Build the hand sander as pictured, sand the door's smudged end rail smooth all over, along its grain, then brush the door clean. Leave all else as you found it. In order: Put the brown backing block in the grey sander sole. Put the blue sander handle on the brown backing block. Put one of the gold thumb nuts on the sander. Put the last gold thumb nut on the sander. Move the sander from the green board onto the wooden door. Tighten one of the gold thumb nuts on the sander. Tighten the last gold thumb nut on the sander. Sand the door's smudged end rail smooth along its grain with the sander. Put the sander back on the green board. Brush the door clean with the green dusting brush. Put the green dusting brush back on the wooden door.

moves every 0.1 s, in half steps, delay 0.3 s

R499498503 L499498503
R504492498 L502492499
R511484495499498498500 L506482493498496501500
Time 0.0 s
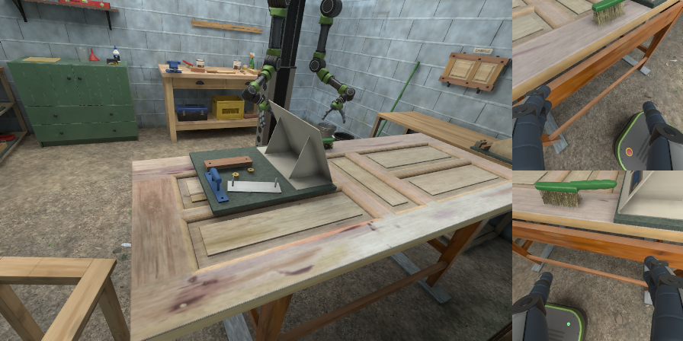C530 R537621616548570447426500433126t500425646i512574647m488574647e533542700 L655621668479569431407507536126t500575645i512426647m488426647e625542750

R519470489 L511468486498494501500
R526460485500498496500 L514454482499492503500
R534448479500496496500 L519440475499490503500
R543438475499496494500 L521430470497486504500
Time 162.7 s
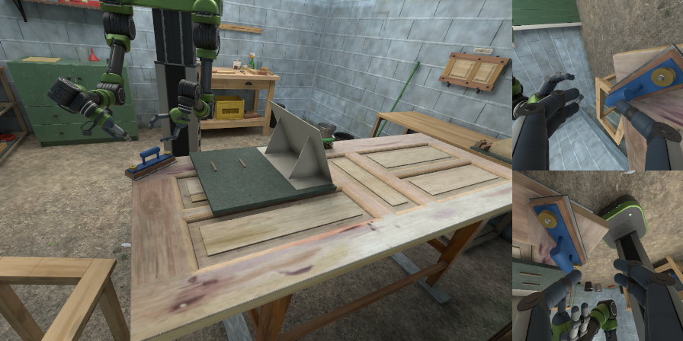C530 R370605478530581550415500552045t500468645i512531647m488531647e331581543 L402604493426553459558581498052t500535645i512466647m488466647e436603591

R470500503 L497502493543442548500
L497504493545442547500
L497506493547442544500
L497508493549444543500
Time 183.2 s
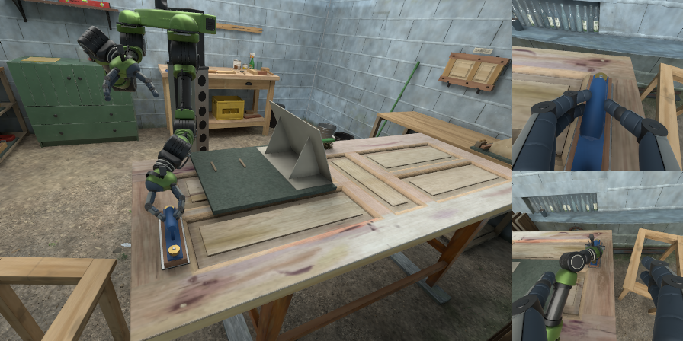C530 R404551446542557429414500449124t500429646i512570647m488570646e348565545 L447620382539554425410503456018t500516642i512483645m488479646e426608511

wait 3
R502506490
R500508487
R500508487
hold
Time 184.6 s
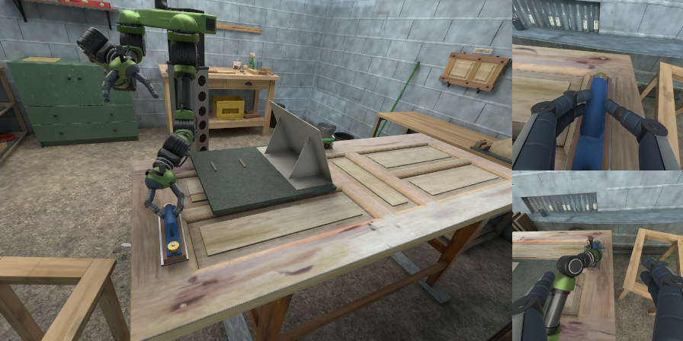C530 R404552445542557429414500449124t500429646i512570647m488570646e348564545 L446620384539554425410504456018t500516642i512483645m488479646e425610514

L546530387
L553530378
L549530393
L528530442
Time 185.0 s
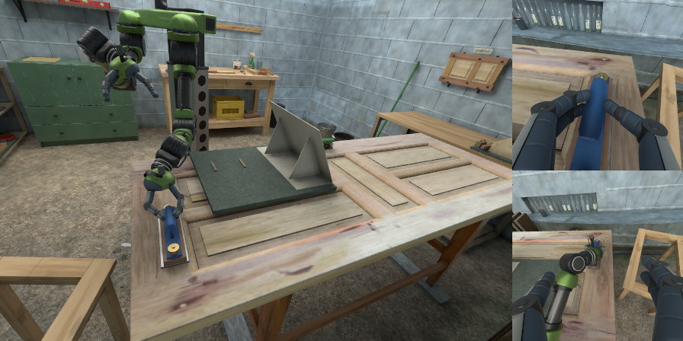C530 R403552445542557429414500449124t500429646i512570647m488570646e348564545 L447620380542554427412504453018t500516642i512483645m488479646e426607510

L503530496
L475530550
L453530593
L443530613
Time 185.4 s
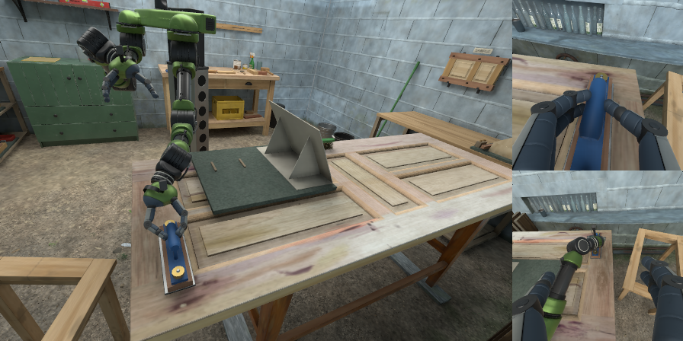C530 R403552445542557429414500449124t500429646i512570647m488570646e348564545 L455620363543554428413503451018t500516642i512483645m488479646e430591494

L448530605
L471530556
L497530499
L522530443
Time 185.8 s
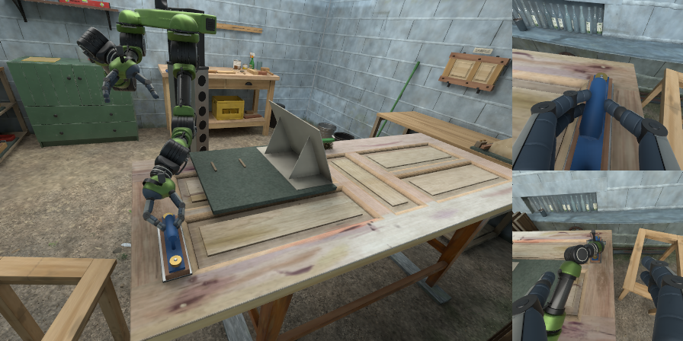C530 R404552445542557429414500449124t500429646i512570647m488570646e348564545 L449620375542554427413503451018t500516642i512483645m488479646e426604506

L543530400
L554530381
L550530392
hold
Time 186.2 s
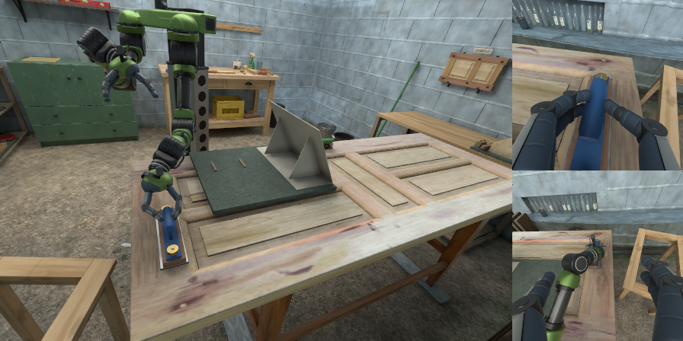C530 R403552445542557429414500449124t500429646i512570647m488570646e348564545 L446620379542554427413503451018t500515642i512483645m488479646e425607509

L512530483
L489530532
L469530575
L448530620
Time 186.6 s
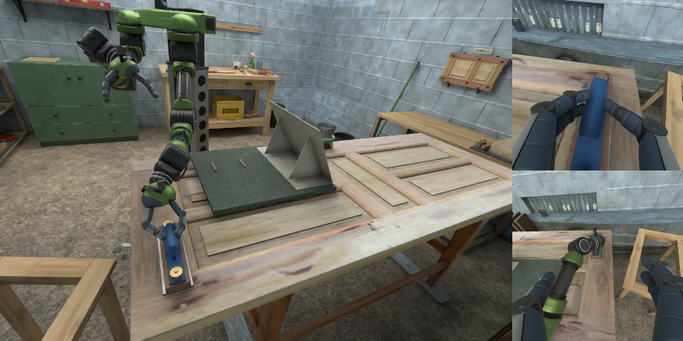C530 R403552445542557429414500449124t500429646i512570647m488570646e348564545 L454620363543554428413503451018t500515642i512483645m488479646e430591494

L432530656
L420530682
L411530699
L408530712
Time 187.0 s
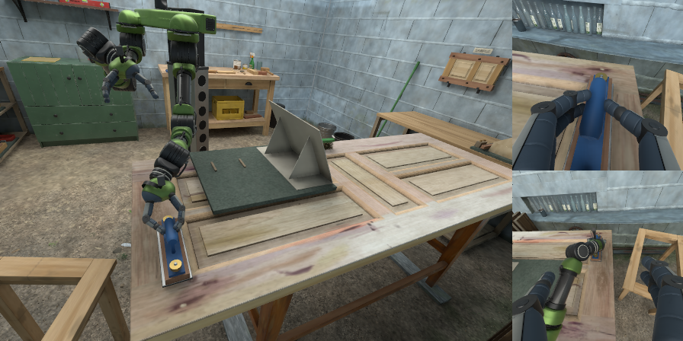C530 R404552444542557430414500449124t500429646i512570647m488570646e348564545 L450620372543554427413503451018t500516642i512483645m488479646e427601503

L406530717
L408528712
L412528701
L424528680
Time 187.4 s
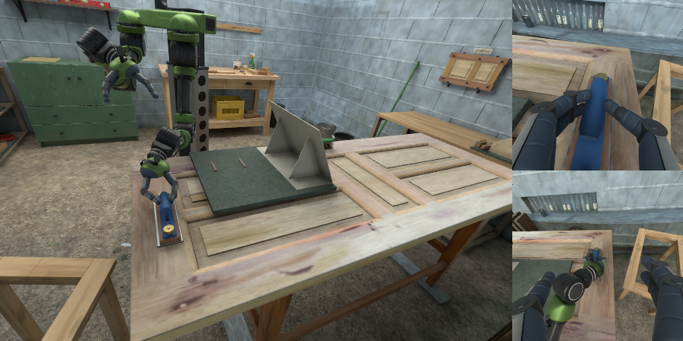C530 R404552445542557430414500449124t500429646i512570647m488570646e348564545 L435620404542553427413503452018t500516642i512483645m488479646e419619532

L434528655
L450528619
L465526585
L485526538
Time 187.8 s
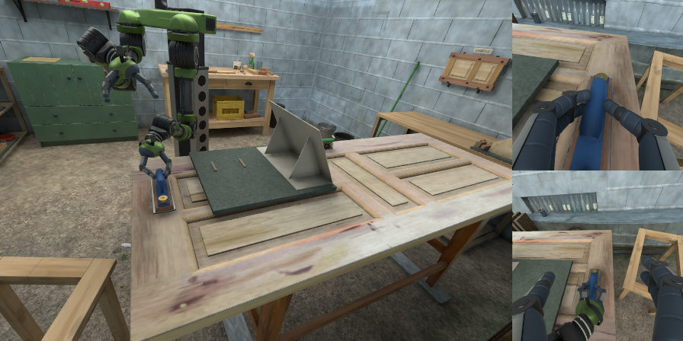C530 R404552445542557429414500449124t500429646i512570647m488570646e348564545 L420620438542553427413503452018t500516642i512483645m488479646e416626564

L506528490
L530528442
L550528401
L561528380
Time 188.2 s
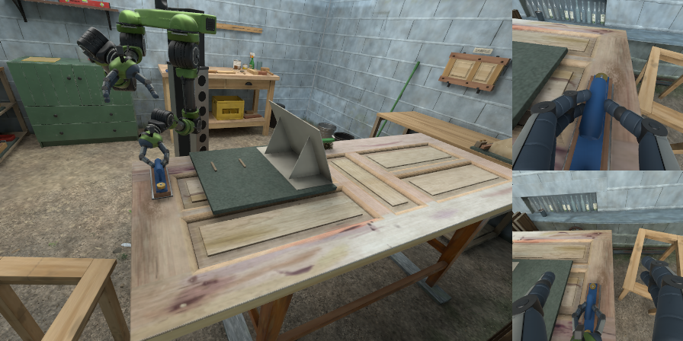C530 R404552445542557429414500449124t500429646i512570647m488570646e348564545 L413620454542553427413503452018t500516642i512483645m488479646e418625579

L557528391
L535528439505500502500
L508528494
L482528551
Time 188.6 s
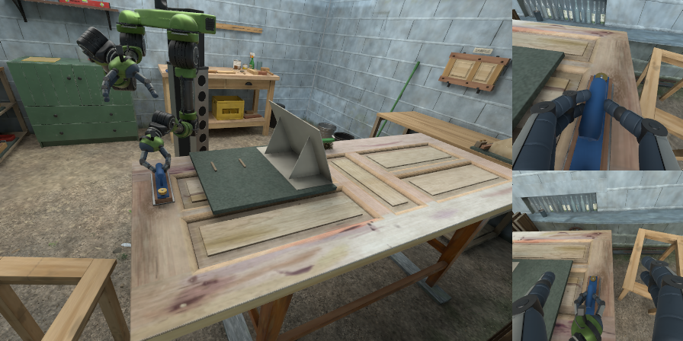C530 R403552445542557429414500449124t500429646i512570647m488570646e348564545 L419620442542554427413503451017t500515642i512483645m488479646e416626567

L461528594
L451528616
L453526606
L468526573
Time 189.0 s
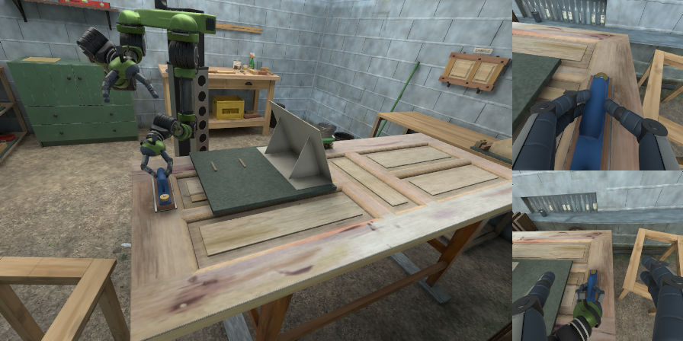C530 R404552444542557429414500449124t500429646i512570647m488570646e348564545 L422620437543554427413503451018t500516642i512483645m488479646e416626563

hold
L494526516
hold
hold
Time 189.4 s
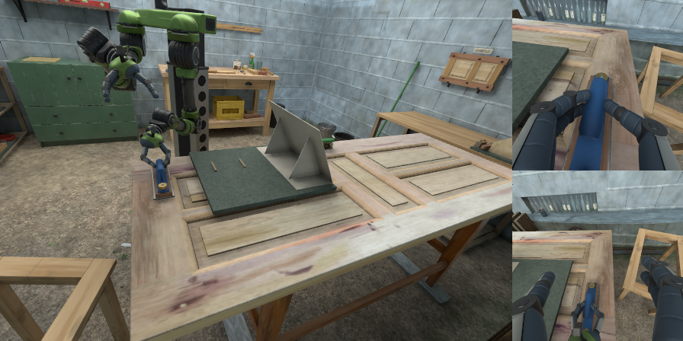C530 R404552445542557429414500449124t500429646i512570647m488570646e348564545 L415620454542554427413503451018t500516642i512483645m488479646e418625579

L499526503
L503526492505498502500
L511526472505496502500
L525528437505496502500
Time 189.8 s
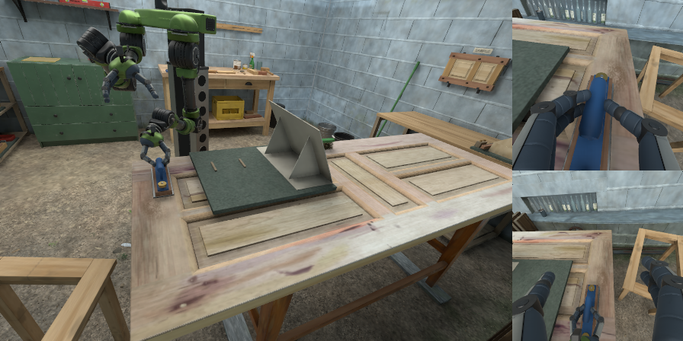C530 R404552445542557429414500449124t500429646i512570647m488570646e348564545 L414620456542554427413503452018t500516642i512483645m488479646e418624581

L544528397
L562528355
L576528329
L588528303
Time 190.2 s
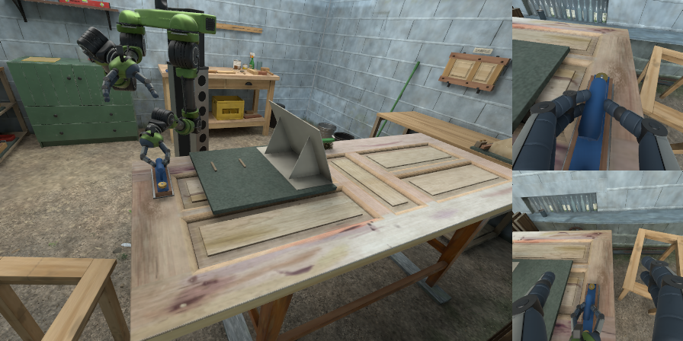C530 R403552445542557429414500449124t500429646i512570647m488570646e348564545 L415620453543554428413503450017t500515642i512483645m488479646e417625577

L595528289
L599528280
L599530280
L596530288
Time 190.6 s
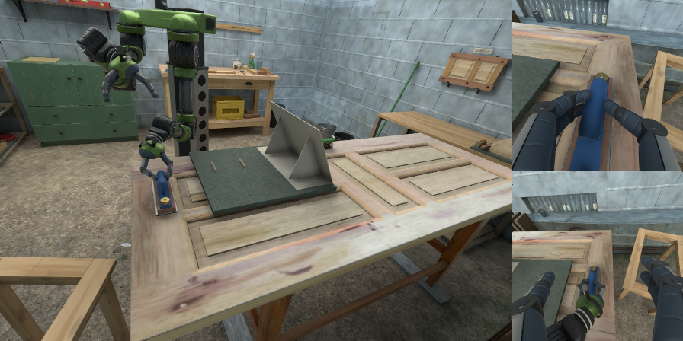C530 R403552445542557429414500449124t500429646i512570647m488570646e348564545 L426620427544554428414503450017t500515642i512482645m488479646e416625553

L590530302t500478490
L578530328
L566530356
L550530395
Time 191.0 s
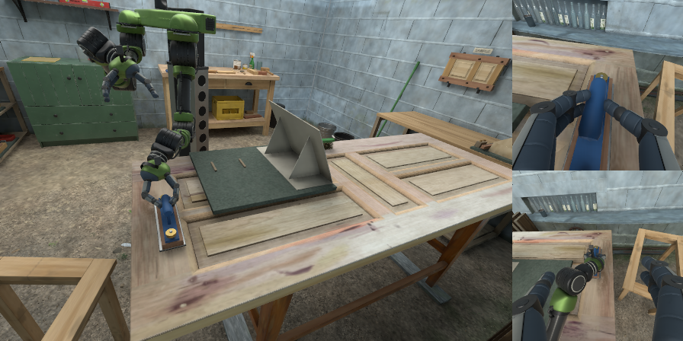C530 R403552445542557429414500449124t500429646i512570647m488570646e348564545 L442620391544554428414504450017t500515642i512482645m488479646e422613519

L535530428
L516530473
L498530510
L478530552
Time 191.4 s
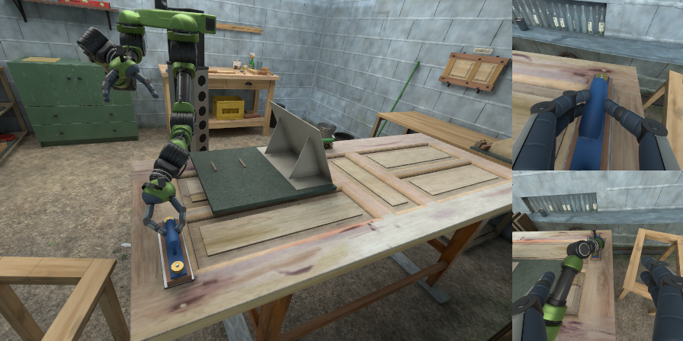C530 R403552445542557429414500449124t500429646i512570647m488570646e348564545 L453620366544554429414504450017t500515642i512483645m488479646e429594496

L460530592
L438530636
L424530667
L415530689
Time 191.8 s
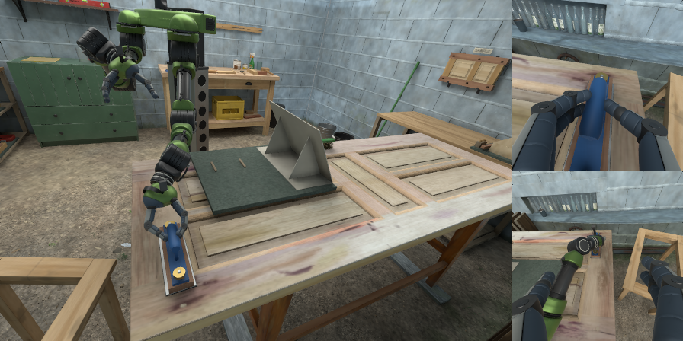C530 R404552444542557430414500449124t500429646i512570647m488570646e348564545 L454620365544554428414503450018t500516642i512483645m488479646e429594496

L409530705
L405528715
L404528716
L408528707
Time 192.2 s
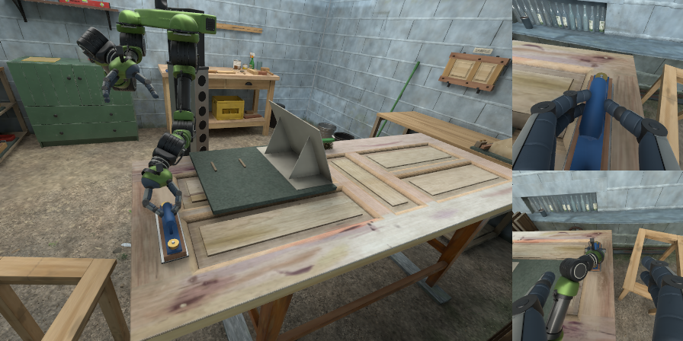C530 R404552445542557430414500449124t500429646i512570647m488570646e348564545 L442620390544554428413503450018t500516642i512483645m488479646e422613519

L417528692
L428528669
L439528642
L455526606
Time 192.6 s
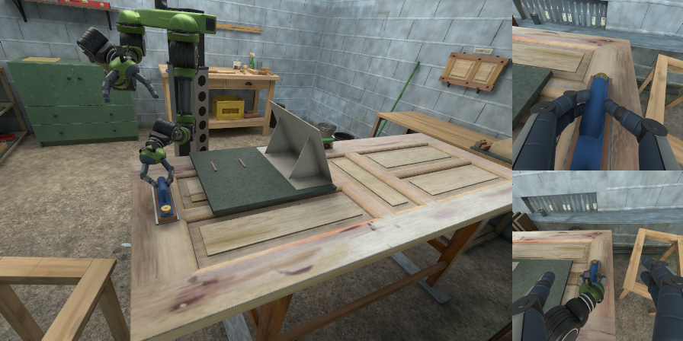C530 R404552445542557429414500449124t500429646i512570647m488570646e348564545 L426620426544553428413503450018t500516642i512483645m488479646e416625552

L471526569
L489526528
L506526488
L524528444
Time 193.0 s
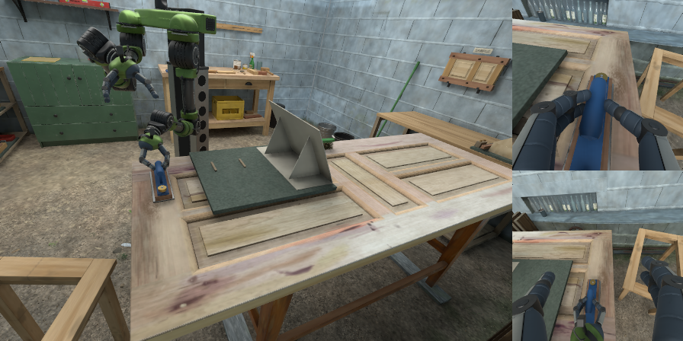C530 R404552445542557429414500449124t500429646i512570647m488570646e348564545 L415620451544553428413503450018t500516642i512483645m488479646e417625576

L542528402
L563528357
L578528328
L589528305
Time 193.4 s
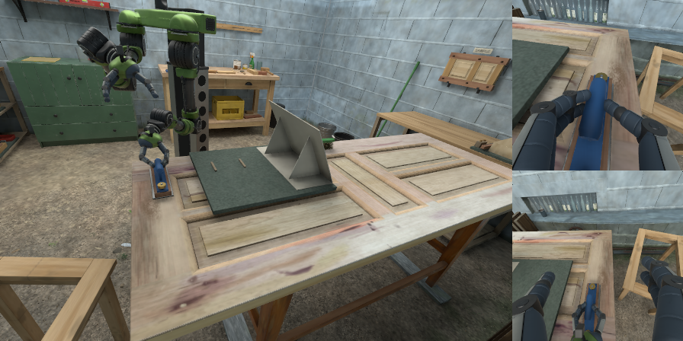C530 R403552445542557429414500449124t500429646i512570647m488570646e348564545 L414620452544554428413503450018t500515642i512483645m488479646e417625577

L595528289
L599528280
L601530279
L597530290
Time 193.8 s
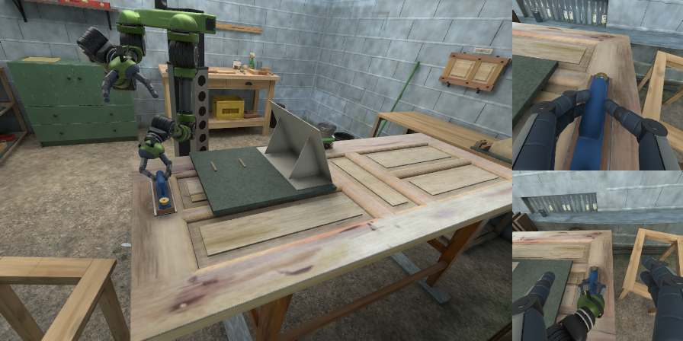C530 R403552445542557429414500449124t500429646i512570647m488570646e348564545 L425620427544554428414503450018t500515642i512483645m488479646e416625552

L591530304
L579530330
L566530356
L551530394
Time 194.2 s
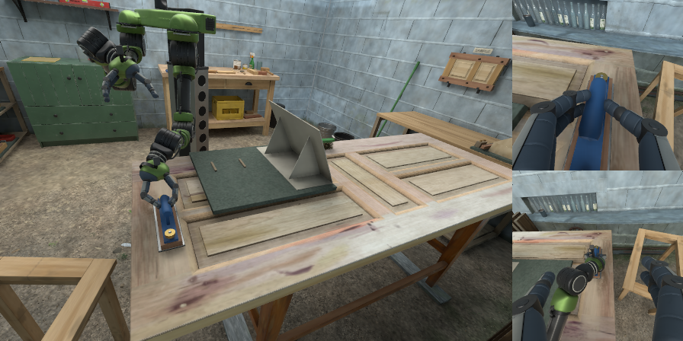C530 R403552445542557429414500449124t500429646i512570647m488570646e348564545 L441620391544554428414504450018t500515642i512483645m488479646e422613519

L538530427
L524530458
hold
hold
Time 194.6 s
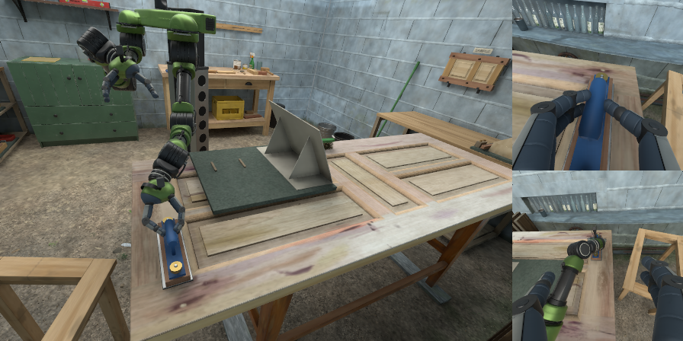C530 R403552445542557429414500449124t500429646i512570647m488570646e348564545 L453620365544554428414504450017t500515642i512483645m488479646e428594496

hold
hold
L496530515
L485530543
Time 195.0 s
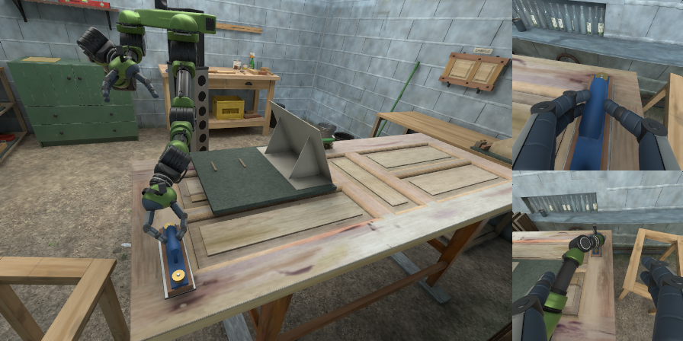C530 R403552445542557429414500449124t500429646i512570647m488570646e348564545 L455620361544554428414503450018t500515642i512483645m488479646e430588492

L469530583
L454528617
L452528618
L463528591
